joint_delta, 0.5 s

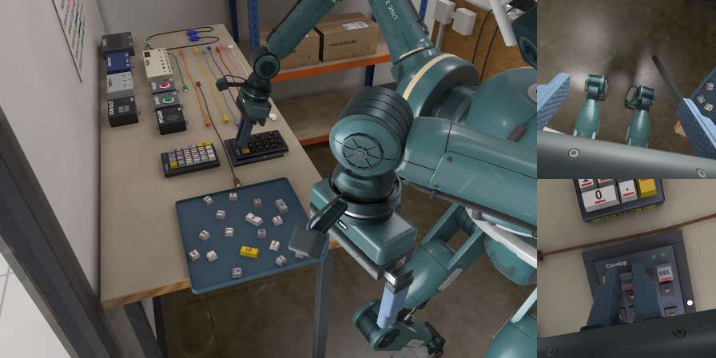R joints 6 136 -50 114 136 -25 173, 316 -556 846, 34 -8 -94, -25 -97 -1, 14. L joints 125 13 -102 71 -57 98 -123, 479 41 1047, 0 0 -100, 0 -100 0, 110. Torso joints 254. Base. Camera 714 264 1465, -38 -67 -64, -85 53 -4

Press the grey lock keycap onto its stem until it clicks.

R502501500500501497500510 B500500500
